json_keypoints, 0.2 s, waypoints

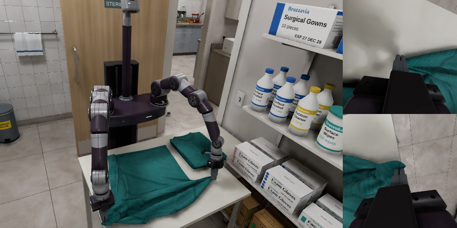R 570 -339 858, 13 0 -99, -1 -100 0, 3. L 567 313 840, 23 -8 -97, 9 -99 11, 1. Base. Camera 1285 -513 1815, -73 48 -48, 50 86 10
{"right": {"points": [553.8, -338.8, 977.1, 569.7, -327.0, 858.2, 569.6, -350.0, 858.2]}, "left": {"points": [539.1, 323.4, 956.3, 568.1, 302.8, 841.2, 566.3, 323.6, 839.0]}, "base": [0.0, 0.0, 0.000]}

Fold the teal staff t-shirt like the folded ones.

{"right": {"points": [553.5, -330.4, 973.2, 569.2, -321.3, 854.1, 569.2, -341.3, 854.3]}, "left": {"points": [539.8, 323.2, 955.9, 568.3, 303.9, 840.5, 566.6, 323.8, 838.5]}, "base": [0.1, 0.0, 0.000]}
